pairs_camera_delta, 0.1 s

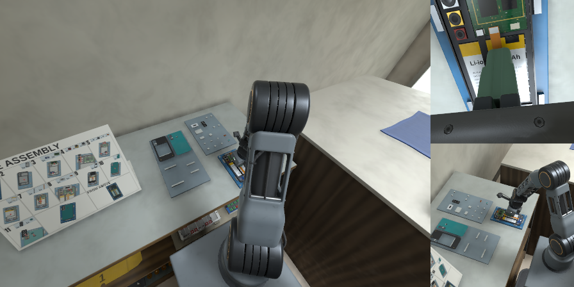R 111 88 820, -13 48 87, 88 -35 33, 0. Base. Head -29 47. Camera 692, 0 -68 -73

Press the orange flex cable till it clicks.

position x=+0 y=+5 z=+7 rotation rx=-0.2 ry=-0.2 rz=+0.1 | base forward=+0 left=+0 turn_left=+0.0
